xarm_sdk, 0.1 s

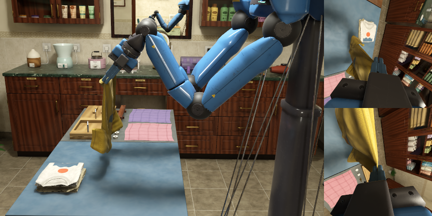R 643 -140 394, 64 0 -77, 77 0 64, 3. L 644 90 394, 64 0 -77, 77 1 64, 2. Base. Camera 473 1234 644, -3 -95 -30, -100 2 2
right.set_servo_cartesian([643.1, -139.7, 394.2, 140.1, 0.2, 90.1])
right.set_gripper_position(27)
left.set_servo_cartesian([644.1, 89.7, 394.0, 140.0, 0.2, 90.2])
left.set_gripper_position(17)
base.move(0.0, 0.0, 0.0)

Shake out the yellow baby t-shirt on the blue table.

right.set_servo_cartesian([644.3, -140.3, 393.8, 140.1, 0.3, 90.1])
right.set_gripper_position(0)
left.set_servo_cartesian([644.6, 89.7, 394.4, 140.0, 0.3, 90.3])
left.set_gripper_position(0)
